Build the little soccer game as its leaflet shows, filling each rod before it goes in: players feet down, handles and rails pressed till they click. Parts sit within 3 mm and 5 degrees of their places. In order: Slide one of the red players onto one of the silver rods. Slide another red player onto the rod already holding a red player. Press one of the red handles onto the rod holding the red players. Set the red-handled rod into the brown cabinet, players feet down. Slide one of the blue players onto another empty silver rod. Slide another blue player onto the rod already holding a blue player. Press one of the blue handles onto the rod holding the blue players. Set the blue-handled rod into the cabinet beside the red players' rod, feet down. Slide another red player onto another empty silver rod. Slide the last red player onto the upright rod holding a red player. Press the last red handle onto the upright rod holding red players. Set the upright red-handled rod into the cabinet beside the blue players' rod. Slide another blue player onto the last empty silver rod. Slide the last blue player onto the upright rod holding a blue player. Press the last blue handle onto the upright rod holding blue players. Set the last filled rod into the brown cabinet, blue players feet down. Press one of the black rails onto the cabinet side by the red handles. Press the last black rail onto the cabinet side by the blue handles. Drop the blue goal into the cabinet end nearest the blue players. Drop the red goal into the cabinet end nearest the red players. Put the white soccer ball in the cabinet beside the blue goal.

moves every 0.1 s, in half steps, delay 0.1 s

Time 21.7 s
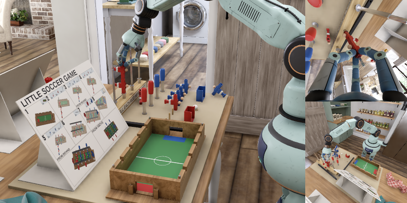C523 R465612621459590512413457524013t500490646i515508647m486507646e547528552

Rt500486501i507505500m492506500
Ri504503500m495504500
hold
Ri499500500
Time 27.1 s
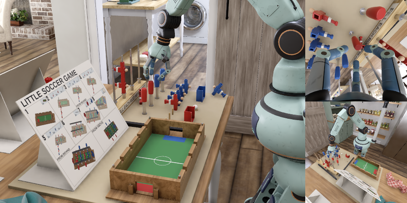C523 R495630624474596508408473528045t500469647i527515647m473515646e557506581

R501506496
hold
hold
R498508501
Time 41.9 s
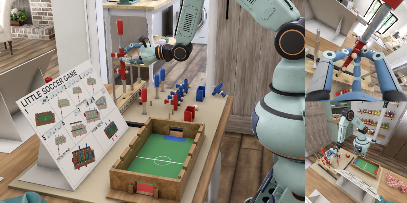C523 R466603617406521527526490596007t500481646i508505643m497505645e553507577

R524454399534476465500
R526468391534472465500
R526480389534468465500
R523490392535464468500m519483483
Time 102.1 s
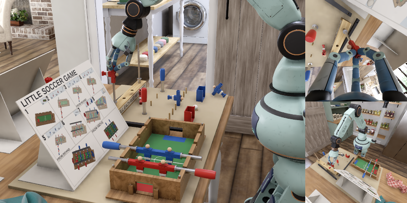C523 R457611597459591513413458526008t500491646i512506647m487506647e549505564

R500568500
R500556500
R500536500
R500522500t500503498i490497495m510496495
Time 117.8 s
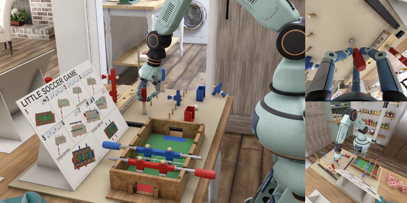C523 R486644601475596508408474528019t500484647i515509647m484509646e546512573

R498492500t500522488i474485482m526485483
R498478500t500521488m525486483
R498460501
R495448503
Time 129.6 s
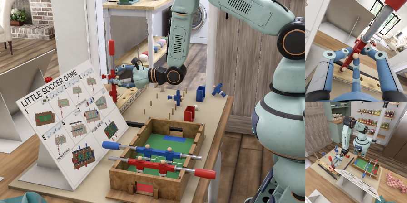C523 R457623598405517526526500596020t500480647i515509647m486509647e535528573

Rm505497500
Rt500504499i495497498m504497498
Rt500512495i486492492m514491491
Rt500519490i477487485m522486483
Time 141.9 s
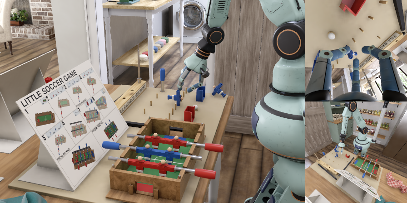C523 R527636611458590511411456515034t500475647i522512646m478512646e570497581

R507510545498512508500
R503506530499508506500
R501502513
R499498504502502500500
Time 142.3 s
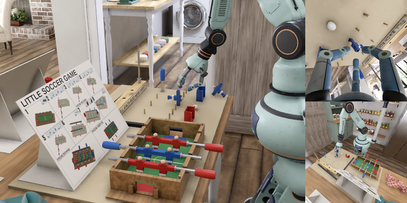C523 R528638621454588513416452525034t500475647i522512646m478512646e571501588

R500498500
hold
R500502500
R496510501
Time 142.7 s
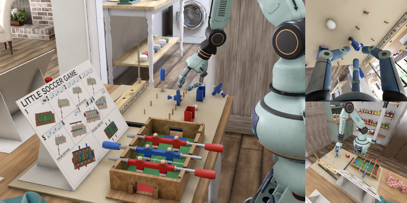C523 R528638621454587514416451525034t500475647i522512646m478512646e571501588

R491518504499500498500t500505500i496498500m504498500
R484530506
R482538508500502498500t500505500m504498500
R484530506t500505500i496498500m504498500
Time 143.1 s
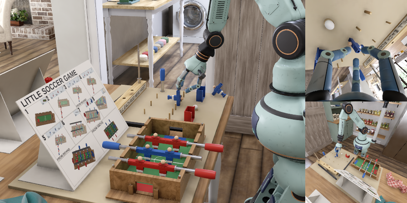C523 R526643622455588514416453526027t500479647i519511646m481511646e567506591

R489518503t500505500i496498500m504498500
R495508503t500505500i496498500m504498500
Rt500505500i496498500m504498500
Rt500505500i496498500m504498500
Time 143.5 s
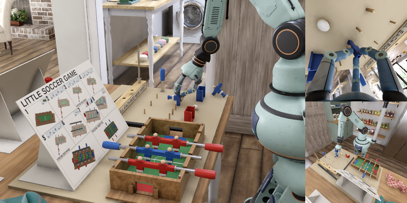C523 R524646623455588514416453526018t500484647i515509646m485509647e565508592

Rt500505500i500499500m501500500
Rt500505500
Rt500505500
Rt500502499i496498498m504497498
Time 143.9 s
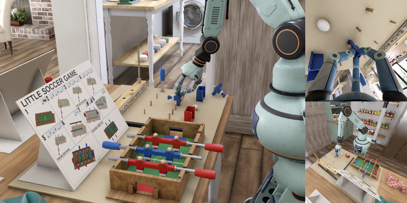C523 R524646623455588515416453526013t500490647i515508647m486508647e565508592

Rt500504497i492496496m508495496
Rt500505496i491495496m509495496
R500494500t500507496i491495496m509495496
R500482500t500508496i490495496m510495495
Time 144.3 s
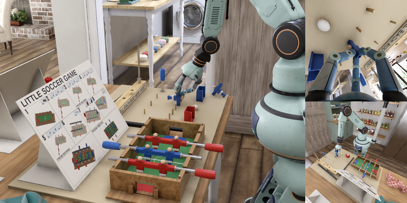C523 R524646623455588514416453526009t500491646i513506646m487507646e565507592

R500464500500500498500i489495495m511495495
R497448503505500497500i488495494m512495494
R489434512514498495500
R481422520521498489500
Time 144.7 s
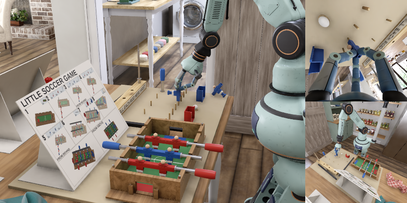C523 R523637624456588517415453525007t500493645i513506646m488506646e569500585

R467414531526502486500
R458412543529504485500
R450414549523506483500
R446418550516508485500
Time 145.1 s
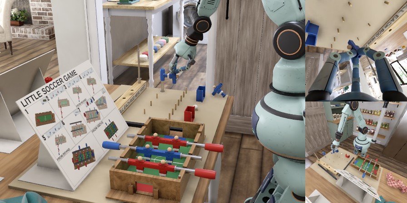C523 R517621630464588532411457518007t500493645i513506646m488506646e572493575

R438418557507510487500
R438422558500510492500
R437430560493510496500
R437434560487508501500
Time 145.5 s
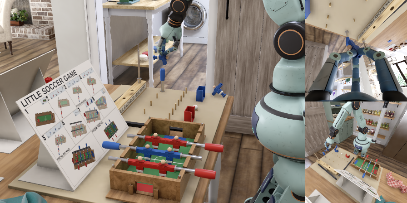C523 R505604642475588540409464521007t500493645i513506646m488506646e571492572

R439444561484504504500
R443450562482500508500
R445456562481496512500
R447464561482494514500t500505498i488496494m513495494
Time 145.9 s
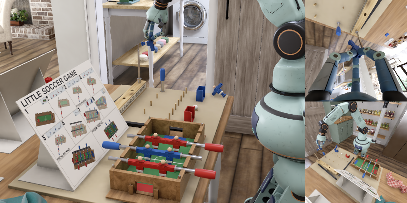C523 R492591654474592530411465529007t500493645i513506646m488506646e566499580

R453476556483492516500
R460482552485490517500
R471490540490490514500
R483496527496494509500
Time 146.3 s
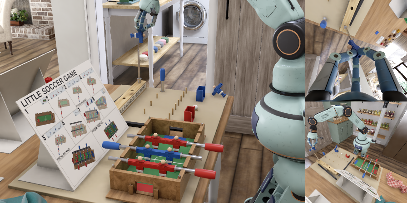C523 R482585665463592516413460528007t500493646i513506646m488506647e562510592

R493500513499498506500
hold
hold
R504500501501500502500
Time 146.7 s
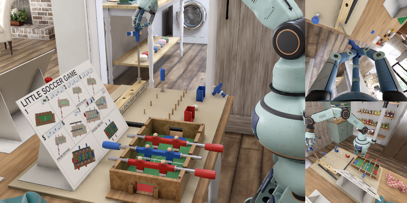C523 R479584669459590512414457527007t500493646i513506646m488506647e561514596

R506500501503502505500
R504502501
R502506500
R500512500t500504498i487496494m513496493
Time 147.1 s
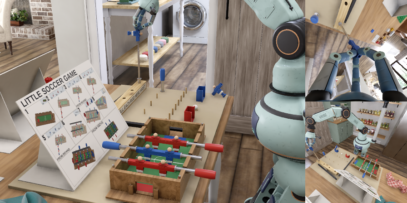C523 R480584669457589514415455527007t500493646i513506646m488506647e562512595

R500514500
R500516500
R500516500
R500510500
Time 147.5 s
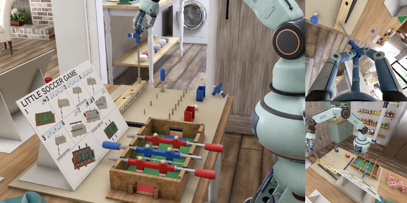C523 R480588669457589514415455527007t500493646i513506646m488506646e562513595

Ri487495493m514496493
R500508500500500500500
hold
hold
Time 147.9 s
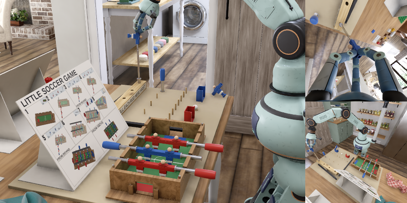C523 R480589669457589514415455527007t500493646i512506646m488507646e562513595

hold
R500506500
R498518500500500498500t500503498
R499534498501502496500
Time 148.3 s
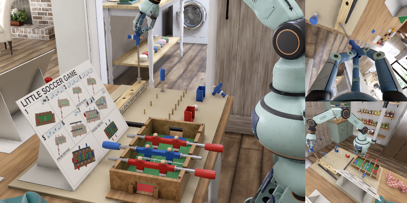C523 R480589669457589514415455527007t500493646i512506646m488507646e562513596

R499546498503504497500m515495492
R500558500503502497500
R500568500
R500574500500502498500
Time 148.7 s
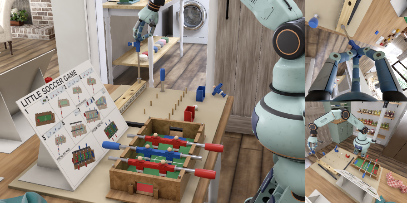C523 R480599669459590516414456527007t500493646i513505646m488506646e559516596

R500578498
R499578498
R499578498
R500570500
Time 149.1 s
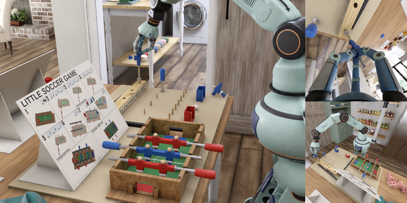C523 R479616669460590516414457528007t500493646i513505646m488506646e556522599

R500556500
R500538498i486497493
R500522498t500503499i490498496m511496495
Rt500501500i496499499m504499499
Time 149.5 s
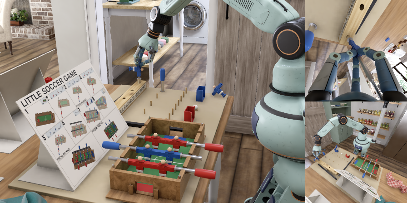C523 R479629668460590516414457528007t500493646i513505646m488506646e554529602

Rt500499500i501500500m499501500
Rt500497500i503501500m497502500
Rt500495499i504502499m496502499
Rt500485500i511508499m489507499
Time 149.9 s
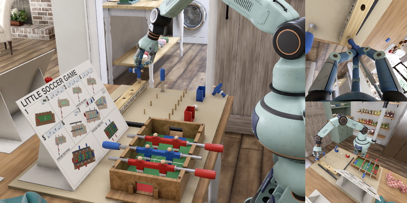C523 R479629669460590516414457528012t500490646i515506646m486508647e554529602

Rt500486501i508507500m492505500
Ri504504501m495503501
Ri500501501
hold
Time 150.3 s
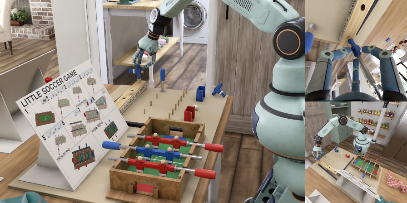C523 R479629669460590516414457528034t500476647i523512646m478512647e554529602

Rt500499500m501500500
hold
hold
R507496498
